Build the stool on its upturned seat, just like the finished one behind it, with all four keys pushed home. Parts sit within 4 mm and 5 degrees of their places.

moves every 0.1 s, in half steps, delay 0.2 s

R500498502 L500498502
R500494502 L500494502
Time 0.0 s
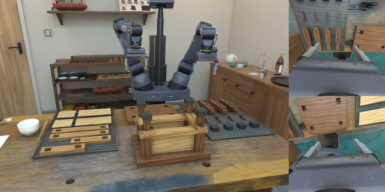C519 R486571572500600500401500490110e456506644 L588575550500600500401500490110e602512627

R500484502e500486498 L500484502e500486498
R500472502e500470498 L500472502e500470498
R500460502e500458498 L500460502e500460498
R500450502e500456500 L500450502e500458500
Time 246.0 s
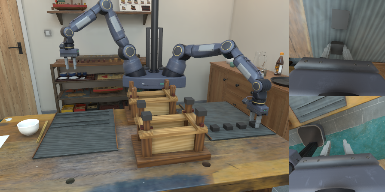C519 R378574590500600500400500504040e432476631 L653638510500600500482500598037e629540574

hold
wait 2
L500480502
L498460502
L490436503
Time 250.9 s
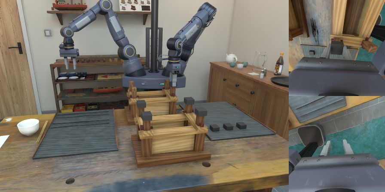C519 R378575590500600500400500504040e432476631 L541589541500600500483500598037e592488582

hold
hold
L502500502
hold
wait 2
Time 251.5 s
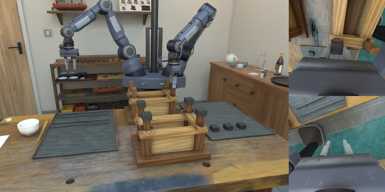C519 R378575590500600500400500504040e432476631 L541591541500600500483500598037e592488581

hold
hold
hold
hold
L502498502500500500511
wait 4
L500500502
L500500502500500500508
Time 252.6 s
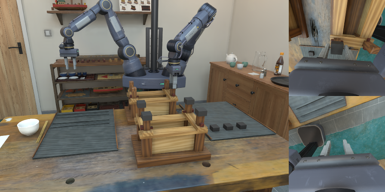C519 R378574590500600500400500504040e432476631 L541591541500600500483500598048e592488581

L502488502
L502472502
L516454502
L539438503502502502500
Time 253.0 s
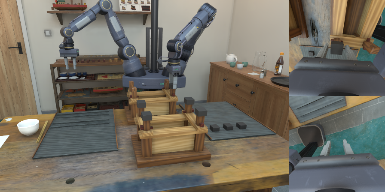C519 R378575590500600500400500504040e432476631 L541590541500600500483500598056e592488582

L571442505504504501500
L603462504506506503500
L623476502506508503500
L625482496506506501500
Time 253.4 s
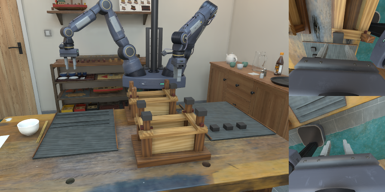C519 R378575590500600500400500504040e432476631 L552578541499600502485498599056e600483595

L625486487504504501500
L622492478504504501500
L623500468502502500500
L620510460
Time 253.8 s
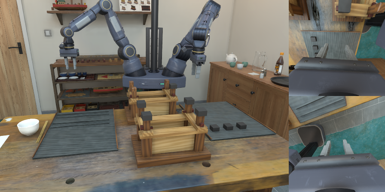C519 R378574590500600500400500504040e431476631 L579574539497600506489494599056e606483602

L611528455498498498500
L600550450
L586570450497498496500e538556449
L576588450496496497500
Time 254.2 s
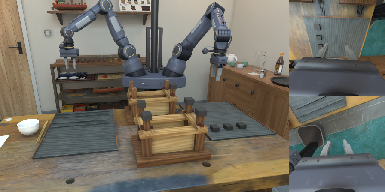C519 R378574590500600500400500504040e431476631 L604579530497600506489493599056e612489596

L566596449494496497500
L562598449494496497500
L560598448494496497500
L558594450494496497500
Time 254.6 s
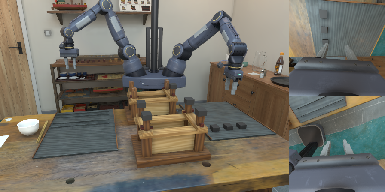C519 R378574590500600500400500504040e432476631 L620598518499600504486496599056e620504584

L551590457496496499500
L534578469496496499500
L516562482
L505546493
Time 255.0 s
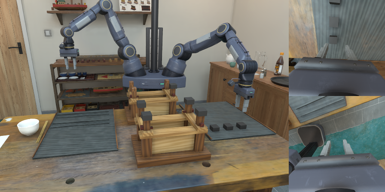C519 R378574590500600500400500504040e432476631 L632616509500600502484498599056e623518576

L502530498
L500512500
hold
hold
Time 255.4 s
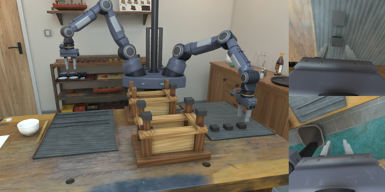C519 R378574590500600500400500504040e432476631 L634627507500600500483500598056e623527573

hold
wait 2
L496498501
hold
hold
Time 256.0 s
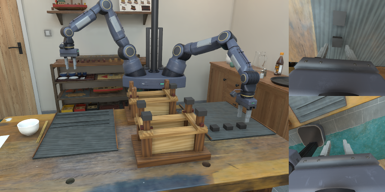C519 R378574590500600500400500504040e432476631 L634627507500600500483500598056e623527572

L500500502
L498512502
L498524502
L498534502
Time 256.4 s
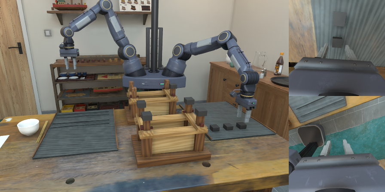C519 R378574590500600500400500504040e432476631 L634627507500600500483500598056e623527572

L500538502
L498536502
L500528502
L500516502
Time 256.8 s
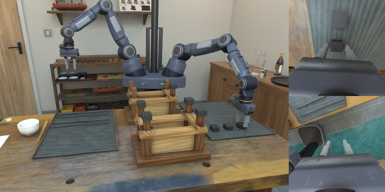C519 R378574590500600500400500504040e432476631 L633636507500600500483500598056e623532570

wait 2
L500498502500500500460
L500498502500500500460
L498498502500500500460
hold
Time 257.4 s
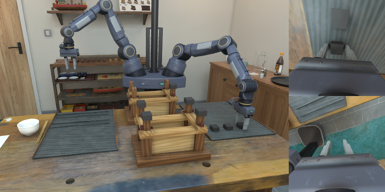C519 R378574590500600500400500504040e432476631 L633638507500600500483500598056e623534570

L500498502500500500460
L500498502500500500461
hold
hold
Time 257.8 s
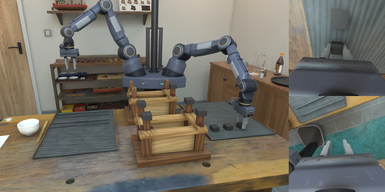C519 R378574590500600500400500504040e432476631 L633638507500600500483500598037e623534570

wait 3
L500480502
L498460502
L491434507
L480418513
L461404523498502502500e495422537
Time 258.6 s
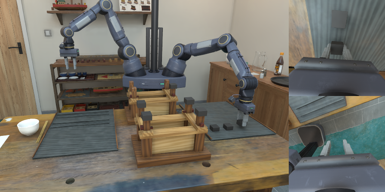C519 R378574590500600500400500504040e432476631 L633633507500600500483500598037e623531571

L444400534e490414546
L435396541498502502500
L429396544498502502500
L429400544498502502500
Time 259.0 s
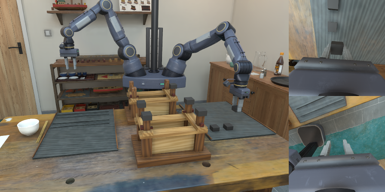C519 R378574590500600500400500504040e432476631 L624612513500600499484501599037e622514578

L425400544498502502500
L420406551498502502500
L415416556498502502500
L405434561
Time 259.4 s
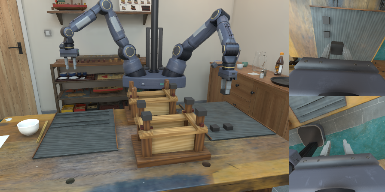C519 R378574590500600500400500504040e432476631 L606588523499600496485503599037e613491594

L400454566
L394474571
L393490575
L395498574
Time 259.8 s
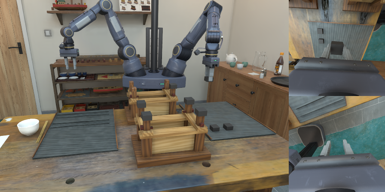C519 R378574590500600500400500504040e432476631 L584577537498600496486504599037e605481605

L395500576
L395502576502498500500
L393502579504498499500
L395502578504498499500
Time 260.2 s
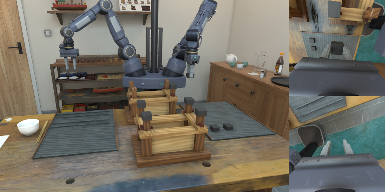C519 R378574590500600500400500504040e432476631 L564577552499600496485504599037e601478610

L401504578504498499500
L418510565504498499500e479504462
L438518551504498499500e480508456
L463524529
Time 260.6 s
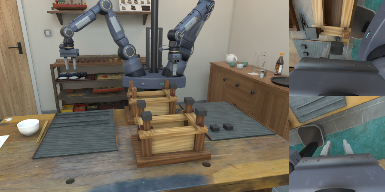C519 R378575590500600500400500504040e432476631 L540579569501600499483501599037e595477605

L485524512
L499518504500500502500
L501512504
L502506502
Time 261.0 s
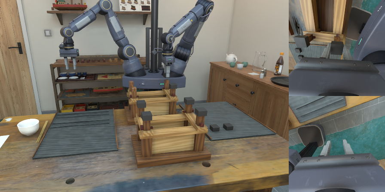C519 R378575590500600500400500504040e432476631 L535584573500600500483500599037e592478598

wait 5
L502500502
hold
hold
hold
L504506501
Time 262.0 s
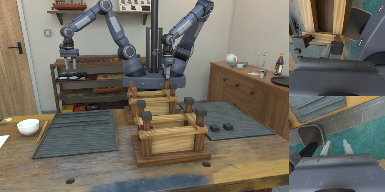C519 R378575590500600500400500504040e432476631 L535585573500600500483500599037e592478598

L504516501
L503520504
L500518502
L502518502
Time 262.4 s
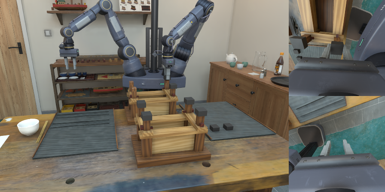C519 R378575590500600500400500504040e432476631 L535588573500600500483500599037e592479596

L502516502
L502510502
hold
hold
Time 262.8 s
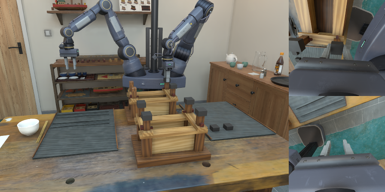C519 R378574590500600500400500504040e432476631 L535591573500600500483500599037e590480593

L502500502
hold
hold
hold
L502500502500500500511
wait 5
L500492502500500500508
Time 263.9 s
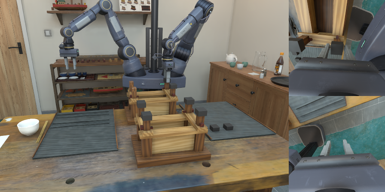C519 R378575590500600500400500504040e432476631 L535591573500600500483500599048e590480593

L503476504
L510458501
L531444494504500497500
L559442486511502492500
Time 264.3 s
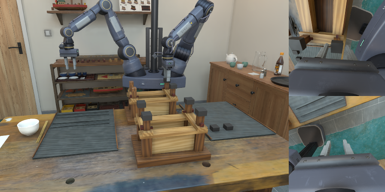C519 R378575590500600500400500504040e432476631 L536588573500600500483500599056e591480595

L592460478517504490500
L615478467519504489500
L615492456517504490500
L611500443513502492500
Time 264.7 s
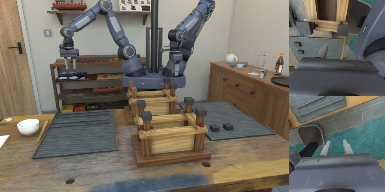C519 R378575590500600500400500504040e432476631 L551578569506599509485492598056e597477606

L604510432
L599518422
L594528417
L586540416496500499500
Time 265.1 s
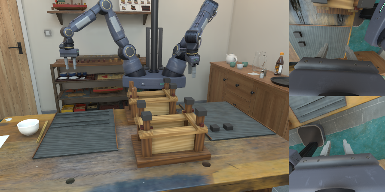C519 R378574590500600500400500504040e432476631 L576579553509598517485485598056e603481603

L578554415492500501500
L570562416490498503500
L562572417490498503500e533562441
L555578416489498506500
